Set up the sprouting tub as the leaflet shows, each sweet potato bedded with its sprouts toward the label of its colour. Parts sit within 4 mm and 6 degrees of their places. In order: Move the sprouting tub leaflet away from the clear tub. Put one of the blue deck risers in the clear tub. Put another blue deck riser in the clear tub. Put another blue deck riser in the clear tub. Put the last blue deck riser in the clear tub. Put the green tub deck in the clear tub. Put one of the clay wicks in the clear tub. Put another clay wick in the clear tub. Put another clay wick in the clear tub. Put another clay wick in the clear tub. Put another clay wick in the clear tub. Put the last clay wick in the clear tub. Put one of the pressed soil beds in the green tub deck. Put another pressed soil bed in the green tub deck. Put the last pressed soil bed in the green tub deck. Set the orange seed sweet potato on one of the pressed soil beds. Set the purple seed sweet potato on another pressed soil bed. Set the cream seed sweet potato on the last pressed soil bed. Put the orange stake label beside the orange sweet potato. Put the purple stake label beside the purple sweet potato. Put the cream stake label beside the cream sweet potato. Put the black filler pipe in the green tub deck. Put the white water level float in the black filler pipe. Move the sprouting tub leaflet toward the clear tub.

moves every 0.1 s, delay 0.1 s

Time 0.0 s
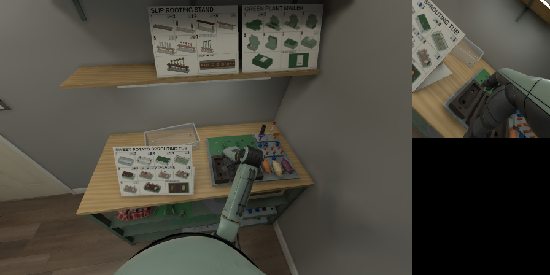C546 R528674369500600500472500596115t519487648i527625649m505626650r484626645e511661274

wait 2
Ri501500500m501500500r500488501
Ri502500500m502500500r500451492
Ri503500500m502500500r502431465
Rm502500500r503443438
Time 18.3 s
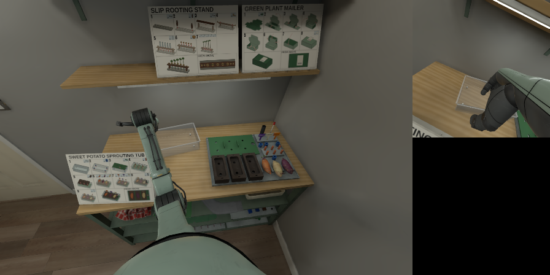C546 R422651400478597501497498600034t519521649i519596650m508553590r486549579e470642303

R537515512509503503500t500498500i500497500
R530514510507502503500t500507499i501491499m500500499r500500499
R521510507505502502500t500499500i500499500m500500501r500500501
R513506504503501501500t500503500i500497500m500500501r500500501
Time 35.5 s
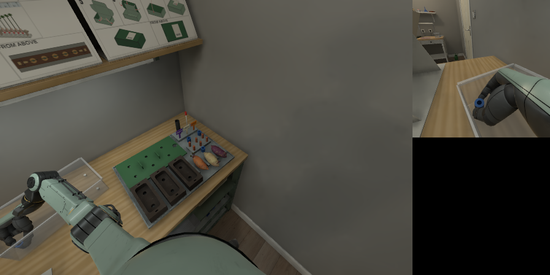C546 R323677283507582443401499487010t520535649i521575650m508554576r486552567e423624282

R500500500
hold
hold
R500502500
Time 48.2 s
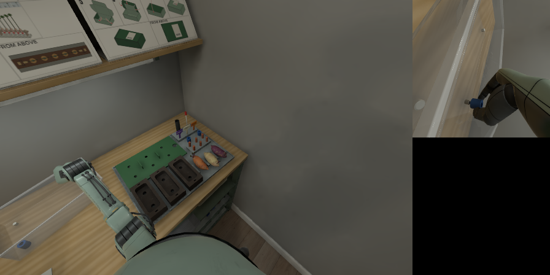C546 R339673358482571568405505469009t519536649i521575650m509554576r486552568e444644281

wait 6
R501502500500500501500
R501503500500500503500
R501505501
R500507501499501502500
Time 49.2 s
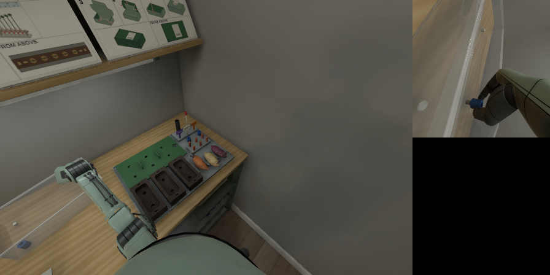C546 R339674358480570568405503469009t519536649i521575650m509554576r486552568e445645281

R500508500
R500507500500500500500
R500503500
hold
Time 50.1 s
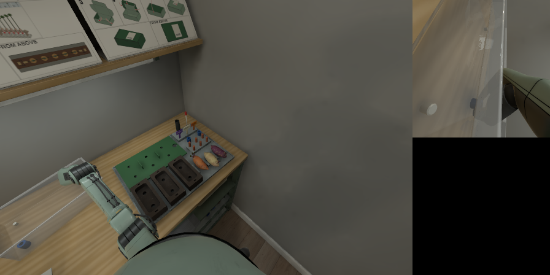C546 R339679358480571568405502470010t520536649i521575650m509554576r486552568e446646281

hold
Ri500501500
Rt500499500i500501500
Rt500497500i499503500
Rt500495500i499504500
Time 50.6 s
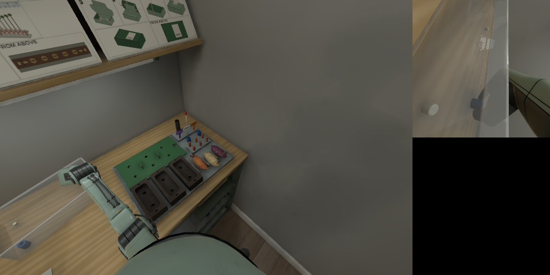C546 R339679358480571568405502470012t519534649i521577650m509554576r486552568e446646280

Rt500497500m500500502r500499503
Rt500499500m500498508r500498506
R500498500t500501500m500498509r500499506
R500491500m500500504r500499506
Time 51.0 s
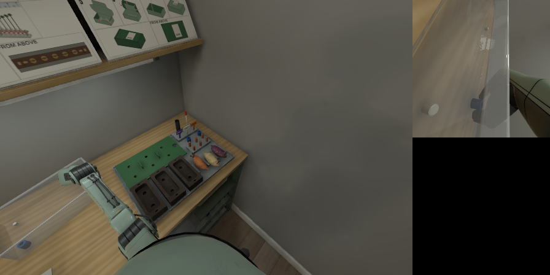C546 R339679358480571568405502470018t519530649i520581650m509553579r486551571e446646280

R500482499m499500503r500499505
R500477498m499500503r500498505
R501476496t500499500i500501500
R502474495500501499500m500500503
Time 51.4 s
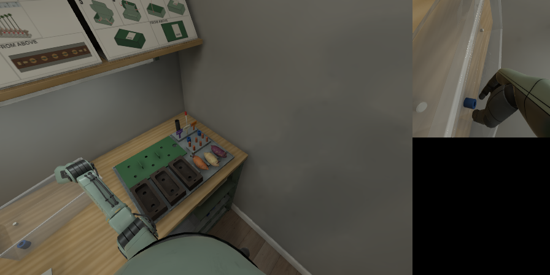C546 R339672358479571568405502469017t519531649i520582650m508552585r486549578e445645281

R505471495500502499500m500500503
R511469498500503500500
R520470502
R531475509499503499500
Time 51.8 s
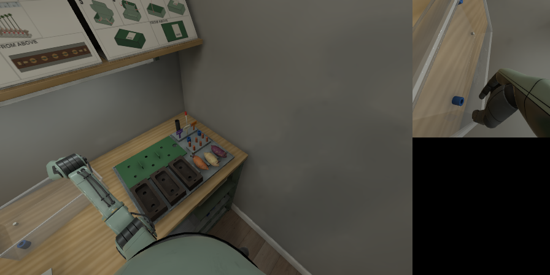C546 R342659356481571568404502472018t519530649i520583650m508552589r486548580e445645281

R541481517499504499500
R546488521499503500500
R548494523499503500500
R548497524498503500500
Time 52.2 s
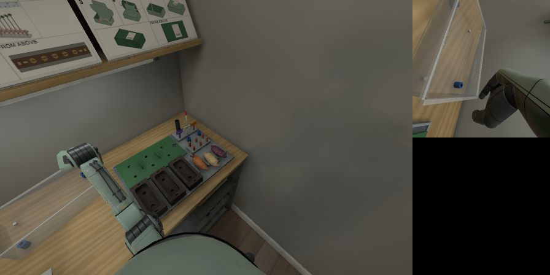C546 R359650362484571569403502476018t519530649i520583650m508552589r486548580e451647283

R547498524499503500500
R547500525499503500500
R547501525499503500500
R548502525499503500500
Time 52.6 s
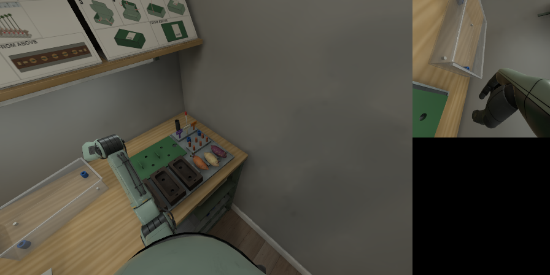C546 R379649373486572568402500480018t519530649i520583650m508552589r486548580e461650287

R547502524499503500500
R546501524499503500500
R546502525499503500500
R547502525499503500500
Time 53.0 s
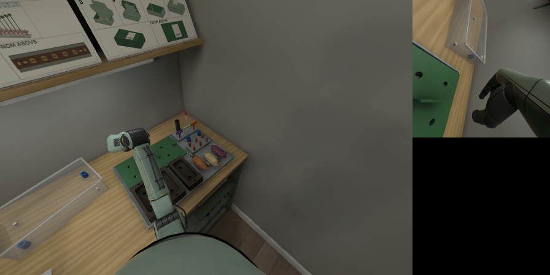C546 R400650384488573567401499484018t519530649i520583650m508552589r486548580e470652291

R547502524499503500500
R546502524499503500500
R546503524499503500500
R546503525499503500500
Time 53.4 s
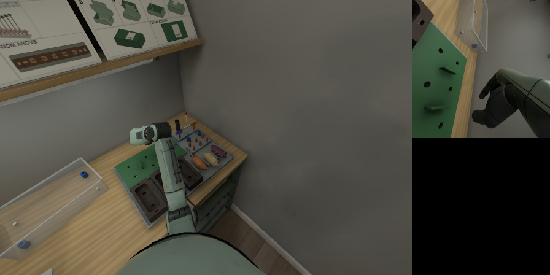C546 R421651395491574567401499488018t519530649i520583650m508552589r486548580e479651295

R546503525499503501500
R546503524499503501500
R546504525499503500500
R545504525500503500500
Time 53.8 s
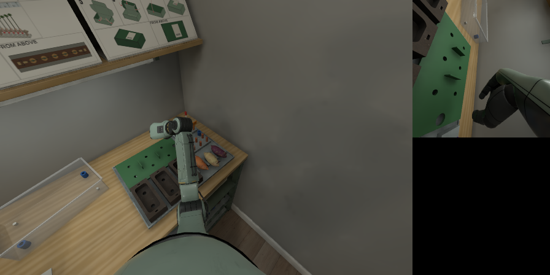C546 R442652406492575566400497492018t519530649i520583650m508552589r486548580e488649300

R545505525500503500500
R544506525499503500500
R543508526499503501500
R541510527
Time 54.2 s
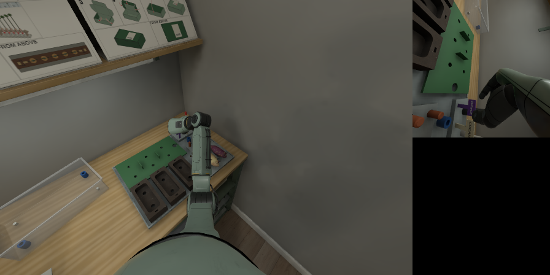C546 R462655417494576565400496496018t519530649i520583650m508552589r486548580e496644307

R538512527500502500500
R536516528500503500500
R532520527499503500500
R524521522
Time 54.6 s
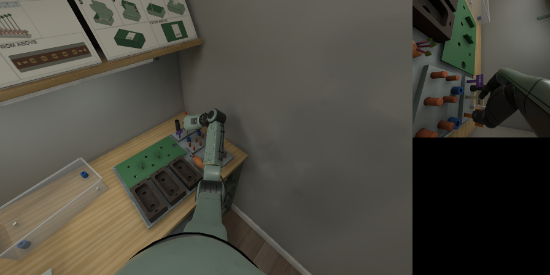C546 R479661430496576565400495499018t519530649i520583650m508552589r486548580e504637315

R514520516500502500500
R506517509
R501512502
R499507499
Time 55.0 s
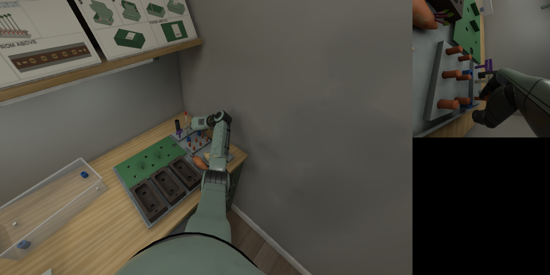C546 R487670438497577564400494502018t519530649i520583650m508552589r486548580e508630320

R499504499
hold
R499501500
hold
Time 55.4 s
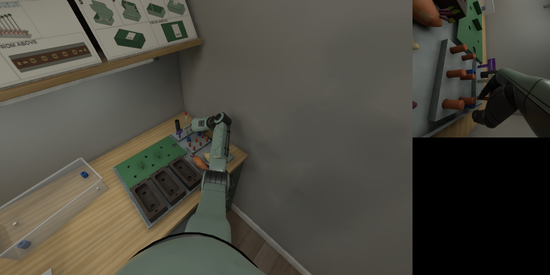C546 R487672438497577564400495502018t519530649i520583650m508552589r486548580e508631319

hold
hold
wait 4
R500506501
R499513501501500499500
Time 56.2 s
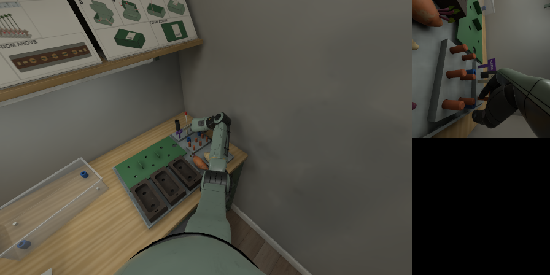C546 R487672438497577564400495502018t519530649i520583650m508552589r486548580e508631319

R499514501
R500511500500500500500
R500505500
hold
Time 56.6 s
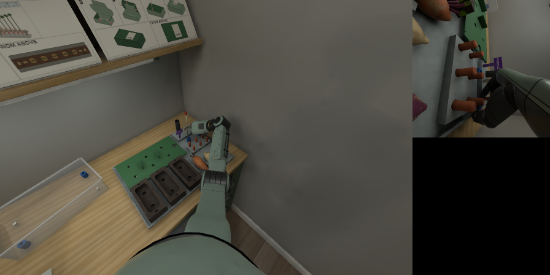C546 R487677438498576565400495502018t519530649i520583650m508552589r486548580e507631319

hold
Rt500502500i500497500
Rt500505500i500494500
Ri500494500
Rt500505500i501493500
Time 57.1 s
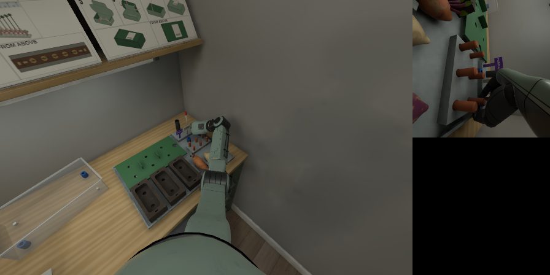C546 R487678438498576565400495502013t519533649i520579650m508552589r486548580e507631319

Rt500504500i501493500
Rt500501499i500497499
Rt501505499i501494498m500500499r500500499
Rt501510498i501491497m500500496r500500496
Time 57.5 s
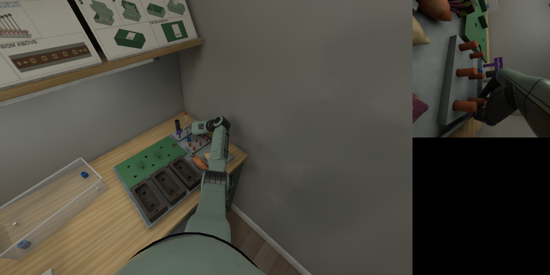C546 R487677438498576565400495502011t519534649i521575651m508552589r486548580e507631319

R500498500t501511497i501491497
R500489500t501512497i501490497m500500496r500500496
R499479498m500500496r500500497
R495473493500502500500i502489497m500500496r500500497
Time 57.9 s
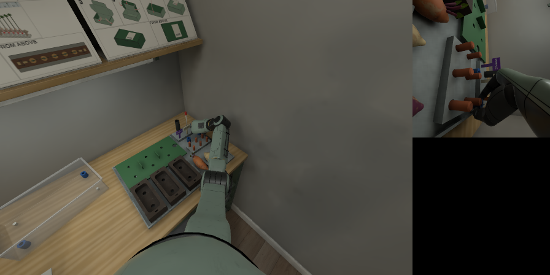C546 R487674438498576565400495502008t519536648i521575650m508552584r486548575e507631319

R490471487500504500500m500500496r500501497
R484471482500505500500
R478474479500506500500m500500496r500501497
R475476477500508500500
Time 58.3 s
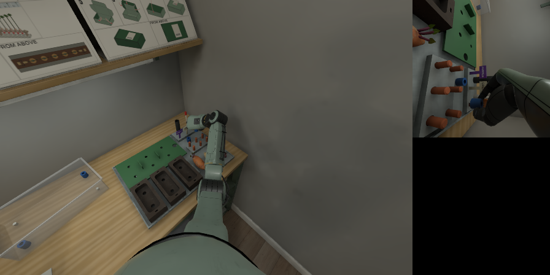C546 R482662431502576565400495508009t519536648i521575650m508552580r486549571e504637314

R469478473500509500500m500501497r500501497
R462479470500510500500
R458482469500511500500
R457484470500512500500m500501499r500501499
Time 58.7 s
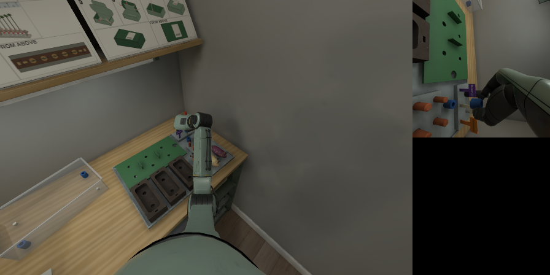C546 R467652419511576564403495523009t519536648i521575650m508553576r486550568e496646305

R457487470500512500500
R456488470500511500500
R455490470499511500500
R455492469499512500500
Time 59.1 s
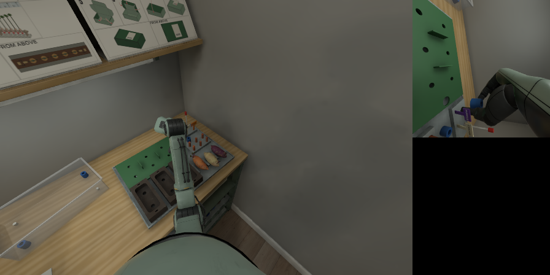C546 R449646405522576561408495540009t519536648i521575650m508554575r486551567e484652296

R455494469500512500500
R455494469500511500500
R455495470500511500500
R456496470500512500500
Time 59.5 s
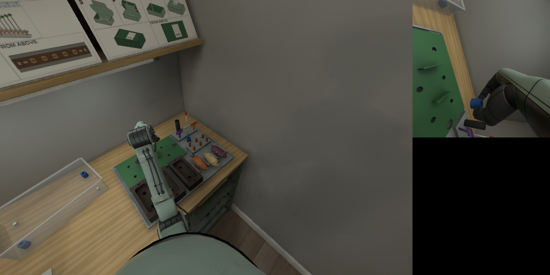C546 R429643391533577555417495556009t519536648i521575650m508554575r486551567e472653289

R456497469500512500500
R456498468500511499500
R456500469500511499500
R455500469500511500500t502511497i501490497
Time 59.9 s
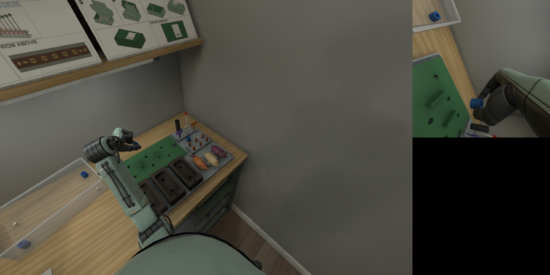C546 R410642377542576549429495570009t519536648i521575650m508554575r486551567e459651283

R456501469500511500500
R456502469500511500500
R456505469499511500500
R457507469499511500500
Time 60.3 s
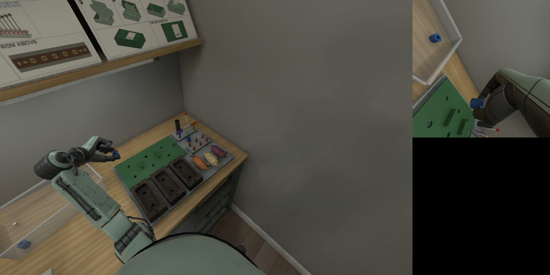C546 R391643362550576541442495581009t520536648i521575650m508554575r486551567e444646277

R457510470500510500500
R458514471500510500500
R463519474500509500500
R467523477500509501500
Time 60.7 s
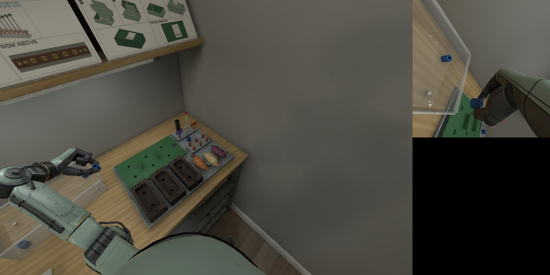C546 R372649348557576532456495590009t520536648i521575650m508554575r486551567e430637273

R475530481500508501500
R483536487500506501500
R494537493499504501500
R502532498499503501500
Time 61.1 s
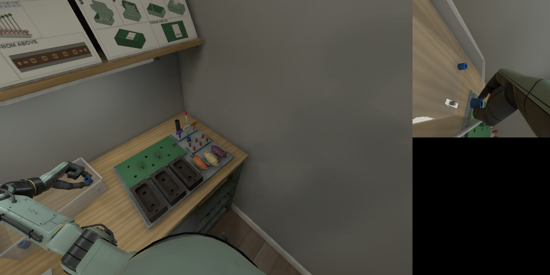C546 R363663341560576525467495594009t520536648i521575650m508554575r486551567e422630269

R504523501
R502515501t501509498i501491498
R501509500500500500500t501508498i501492498
R500505500t501504499i501495499m500500501r500500501
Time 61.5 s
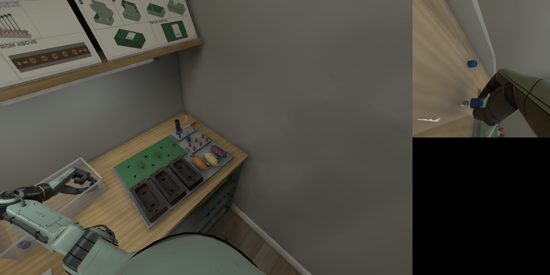C546 R364672341560576523469495595009t520536648i521575650m508554575r486551567e422630269

Rm500499503r500500502
R500500500500500501500m500499504r500499503
hold
hold
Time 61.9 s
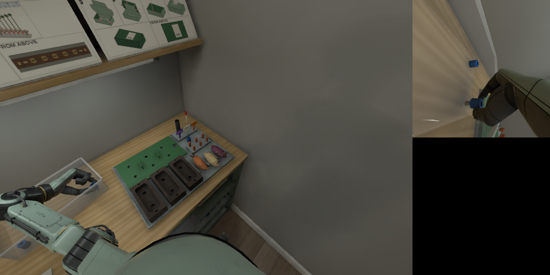C546 R364673341560577523469495595010t520535648i521575650m508553579r486551570e423630269

hold
hold
Rt500505499m500500501r500500501
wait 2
R501503500500500499500
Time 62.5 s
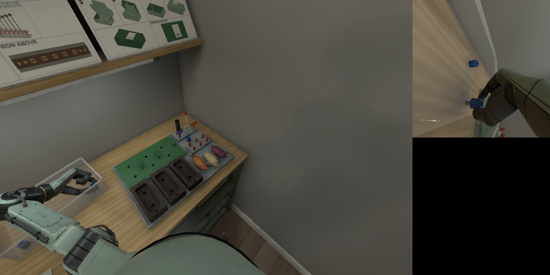C546 R364673341560577523469495595010t520535648i521575650m508553580r486550571e423631269

R502507501499500498500
R501509501
R500508501
R500505500
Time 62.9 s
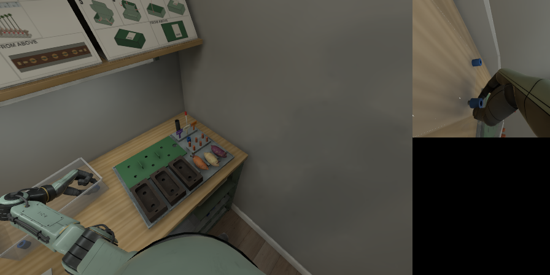C546 R364676341561576523469496595009t520536648i521575650m508553580r486550571e422630269

hold
hold
R500503500
R500505500t500504499i500496499
